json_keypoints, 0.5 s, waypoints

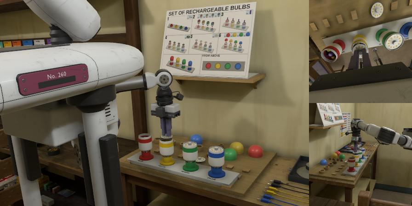R 663 48 963, 0 0 -100, 0 -100 0, 11. Base. Camera -325 -634 1378, 78 58 -23, 58 -81 -6
{"arm": {"points": [663.3, 48.6, 1083.2, 662.9, 64.1, 963.2, 662.9, 32.7, 963.3]}, "base": [0.0, 0.0, 0.000]}

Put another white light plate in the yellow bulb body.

{"arm": {"points": [662.7, 52.2, 1073.4, 661.9, 66.5, 953.4, 661.9, 37.9, 953.4]}, "base": [0.0, 0.1, 0.000]}
